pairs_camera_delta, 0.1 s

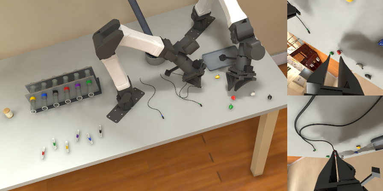R 236 -45 1405, 73 58 37, 33 -76 55, 5. L 371 -30 1353, -10 96 26, 95 2 30, 28. Camera 1126, -17 -62 -77

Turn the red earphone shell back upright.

R: position x=-4 y=+6 z=-4 rotation rx=-2.2 ry=-8.3 rz=-9.5 grip=-5 | L: position x=+4 y=+11 z=+1 rotation rx=-5.5 ry=+13.1 rz=-3.4 grip=-1
